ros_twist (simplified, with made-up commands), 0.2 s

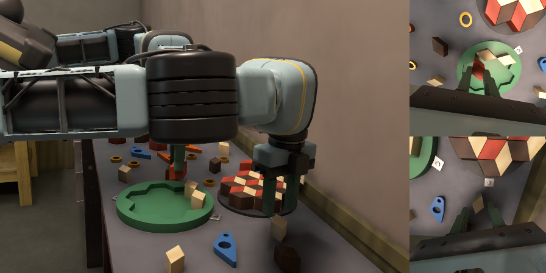R 599 -214 60, 0 -1 -100, 96 26 0, 43. L 449 -22 85, 0 1 -100, 0 -100 -1, 26. Base. Camera 245 -817 401, 30 91 -30, 95 -30 5

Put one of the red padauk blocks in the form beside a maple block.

right_twist: {linear: {x: 0.000, y: 0.000, z: 0.000}, angular: {x: 0.00, y: 0.00, z: 0.00}}
right_gripper: {position: 0.043}
left_twist: {linear: {x: -0.002, y: -0.011, z: -0.004}, angular: {x: 0.00, y: 0.00, z: -0.02}}
left_gripper: {position: 0.022}
cmd_vel: {linear: {x: 0.000, y: 0.000}, angular: {z: 0.00}}
